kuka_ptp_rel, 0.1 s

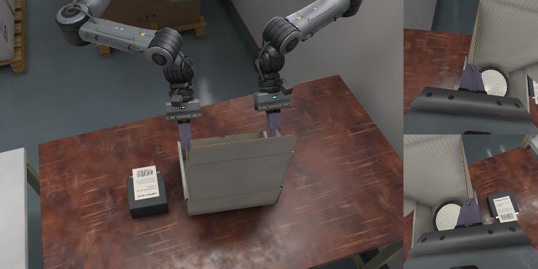R joints 85 30 -83 93 -71 -42 -36, 658 -126 262, 69 -2 -72, -2 -100 1, 2. L joints 89 31 -88 94 -70 -40 -33, 657 132 262, 69 3 -72, 3 -100 -1, 3. Torso joints 442. Base. Camera 1238 -159 1102, -58 8 -81, 14 99 0

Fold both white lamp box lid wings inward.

R: PTP_REL {A1 -0.77, A2 0.83, A3 -0.60, A4 2.17, A5 1.16, A6 -2.12, A7 0.50}
R: GRIP(4.3)
L: PTP_REL {A1 -0.69, A2 0.77, A3 -0.60, A4 2.01, A5 1.04, A6 -2.19, A7 0.56}
L: GRIP(4.4)
